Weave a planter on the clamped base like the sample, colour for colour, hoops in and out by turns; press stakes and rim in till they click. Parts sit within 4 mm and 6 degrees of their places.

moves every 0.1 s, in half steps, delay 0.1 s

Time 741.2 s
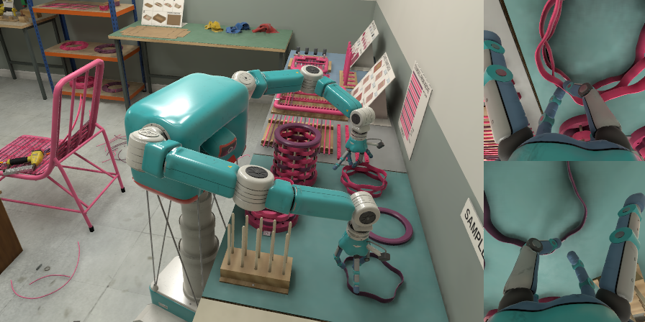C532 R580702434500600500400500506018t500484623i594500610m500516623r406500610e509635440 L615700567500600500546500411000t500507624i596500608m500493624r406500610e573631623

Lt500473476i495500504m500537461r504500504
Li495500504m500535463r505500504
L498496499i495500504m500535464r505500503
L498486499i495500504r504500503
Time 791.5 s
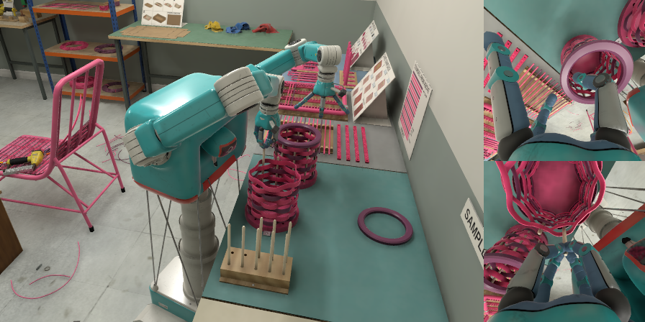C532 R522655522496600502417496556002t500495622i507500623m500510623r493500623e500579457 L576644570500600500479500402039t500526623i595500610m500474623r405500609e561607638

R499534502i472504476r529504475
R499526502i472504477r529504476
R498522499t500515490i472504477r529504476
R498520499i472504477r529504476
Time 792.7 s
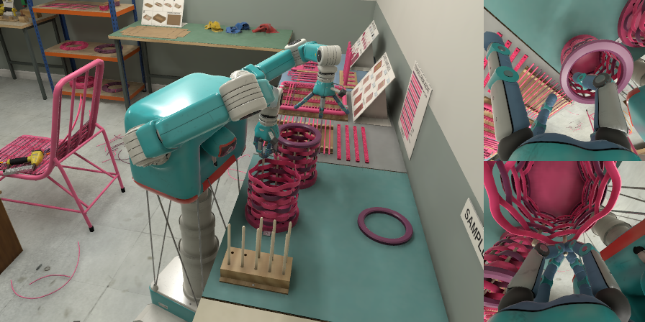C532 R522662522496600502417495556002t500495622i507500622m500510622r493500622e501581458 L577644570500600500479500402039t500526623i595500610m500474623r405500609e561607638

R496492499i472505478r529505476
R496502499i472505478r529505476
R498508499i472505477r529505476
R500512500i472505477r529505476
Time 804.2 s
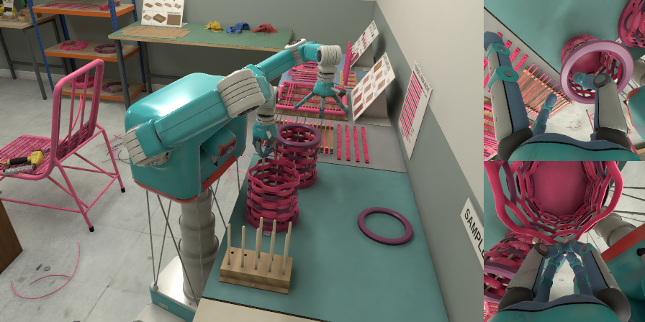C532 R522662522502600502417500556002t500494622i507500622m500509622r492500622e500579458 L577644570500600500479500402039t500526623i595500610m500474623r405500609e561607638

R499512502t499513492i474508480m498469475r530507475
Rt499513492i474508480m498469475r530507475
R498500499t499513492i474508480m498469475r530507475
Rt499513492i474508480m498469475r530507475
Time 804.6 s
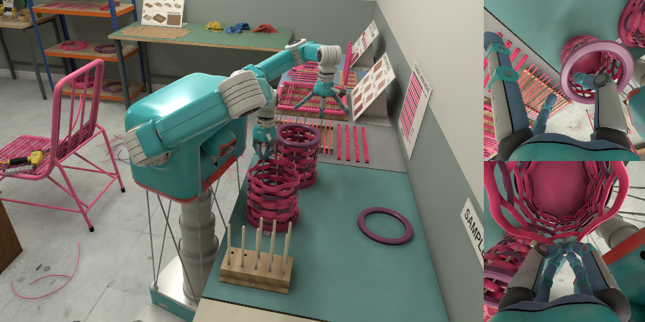C532 R522664522502600502417500556002t500494622i507500622m500509622r492500622e501580459 L577644570500600500479500402039t500526623i595500610m500474623r405500609e561607638

Rt499513492i474508480m498469475r530507475
Rt500507496i486502491m499483489r517502489
Rt500501500i499500500m500499500r501500500
Rt500498500i501500500m500501500r499500500
Rt500497500i502500500m500502500r497500500
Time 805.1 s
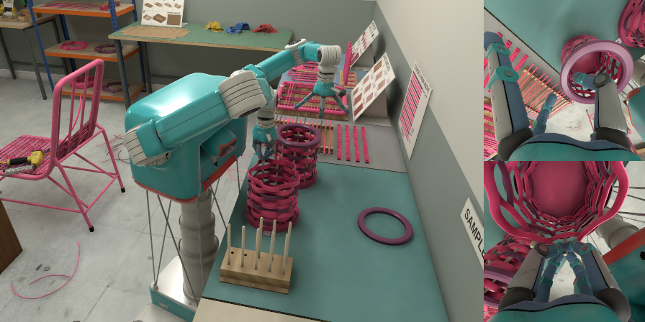C532 R522664522502600502417500556004t500493623i508500623m500511623r491500623e501580459 L577644570500600500479500402039t500526623i595500610m500474623r405500609e561607638

Rt500496499i503500499m500503499r497500499
Rt500497500
hold
Rt500498500i503500500m500500501
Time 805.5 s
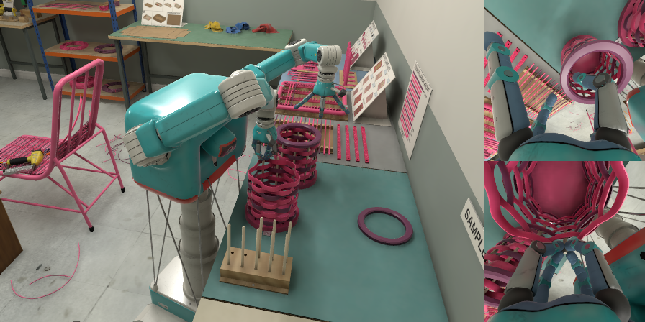C532 R522664522502600502417500556011t500489622i511500622m500514622r488500622e501580459 L577644570500600500479500402039t500526623i595500610m500474623r405500609e561607638

R497494501497500501500t500504501i497500501m500498501r503500501
R497486501495500502500i497500501m500497501
R497486501495500502500m500496500r504500500
R497492501t500506500i495500500m500495500r505500500
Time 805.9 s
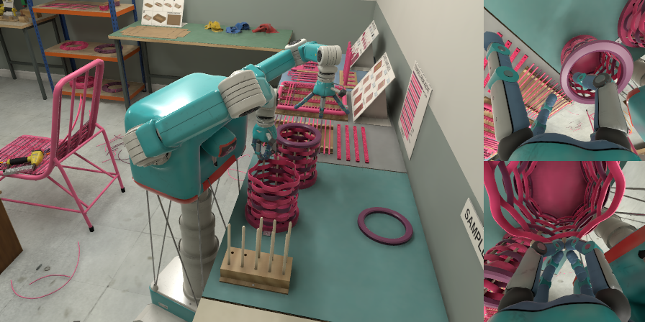C532 R522663522501600500417501556007t500492624i510500623m500512623r490500623e501579460 L577644570500600500479500402039t500526623i595500610m500474623r405500609e561607638

R497498501i494500500m500495500r505500500
R497504501i494500499m500495500r506500500
R498510499m500495500r506500499
R498514499t500504498m500498499r503500498
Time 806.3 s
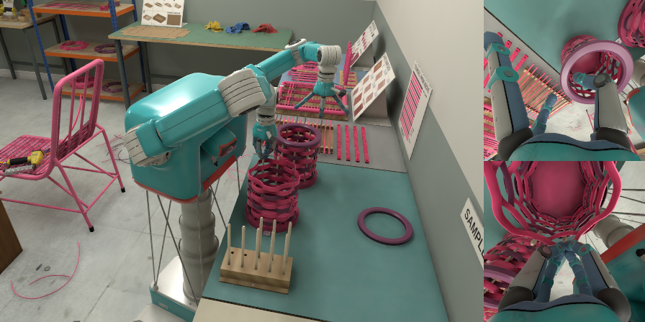C532 R522663522501600500417501556000t500495625i507500625m500508624r493500624e501580460 L577644570500600500479500402039t500526623i595500610m500474623r405500609e561607638

R498518499t500509495i489500494m500490494r511500493
R498522499
R498520499i489500494
Rm500491495r510500495
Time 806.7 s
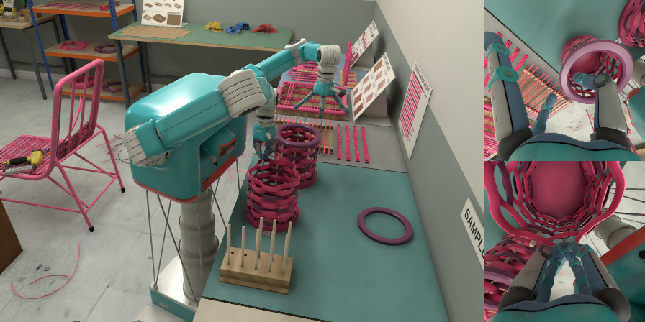C532 R522664522501600500417501556000t500496624i506500624m500509623r493500623e501580460 L576644570500600500479500402039t500526623i595500610m500474623r405500609e561607638

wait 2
R498506499t500504498i495500497m500495498r505500497
R498492495t500501500i499500500m500500501r501500500
R497472475t500499500i501500500m500501500r499500500
R493456448t500497500i503500500m500503500r497500500
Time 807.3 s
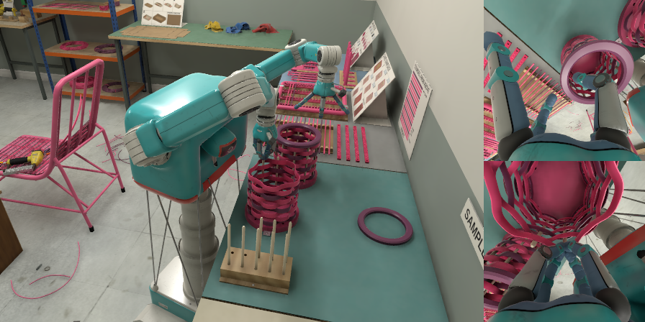C532 R522662520500600499417501556001t500495625i507500624m500509623r492500624e500579458 L577644570500600500479500402039t500526623i595500610m500474623r405500609e561608638

R489458418t500493499i505500499m500506500r495500499
R490470401t500490499i508500499m500509500r492500499e457482412
R493480394m500506500e452490410
R492486391m500502500
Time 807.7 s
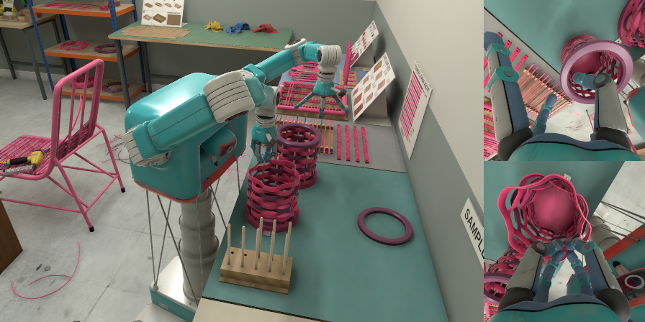C532 R520655500501600500417501556017t500486624i514500623m500516623r486500623e491575439 L577644570500600500479500402039t500526623i595500610m500474623r405500609e561607638

R490490390i502500500
R490492390
R490496390
R490498390
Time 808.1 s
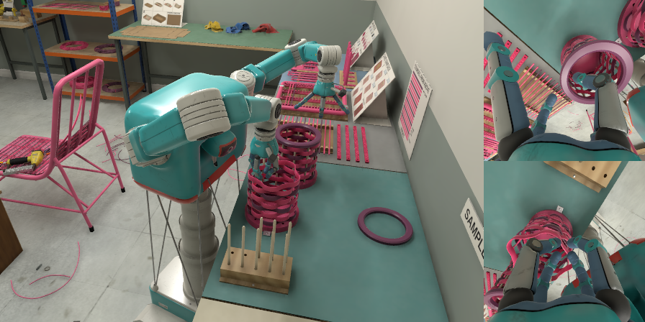C532 R518654476500600500417500556018t500484624i516500623m500515623r484500623e477578420 L577644570500600500479500402039t500526623i595500610m500474623r405500609e561607638

R490500390
R491504393e430520444
R491508399
R492512413
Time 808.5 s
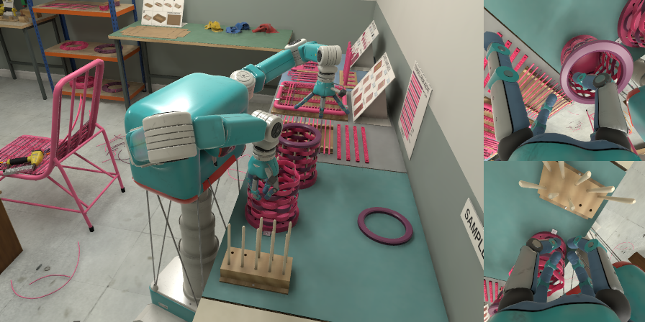C532 R516655452500600500417500556018t500484624i515500623m500515623r484500623e462583407 L576644570500600500479500402039t500526623i595500610m500474623r405500609e561608638

R494516439
R496516466
R499508487
hold
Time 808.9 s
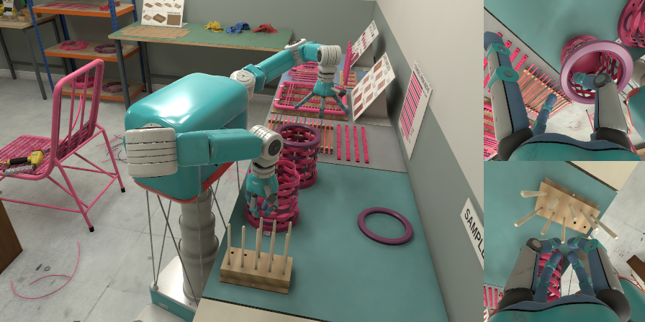C532 R515659443500600500417500556018t500484624i515500623m500515623r484500623e458587403 L577644570500600500479500402039t500526623i595500610m500474623r405500609e561607638

hold
R501508503
R503518503
R504526501
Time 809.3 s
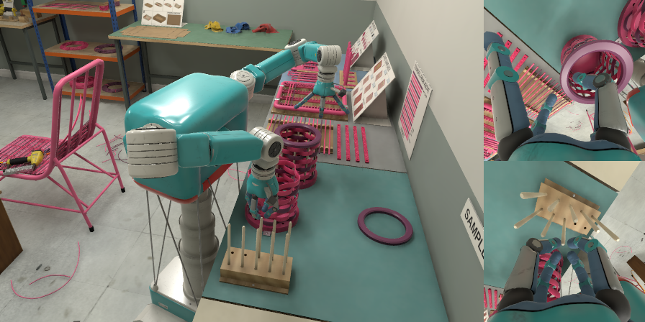C532 R515661443500600500417500556018t500484624i515500623m500515623r484500623e459587403 L576644570500600500479500402039t500526623i595500610m500474623r405500609e561607638

R502526501t500505500i495500500m500496500r504500500
R499520502t500506500
R497512501t500506500i494500500m500495500r505500500
Rt500506499i494500499m500495500r505500500
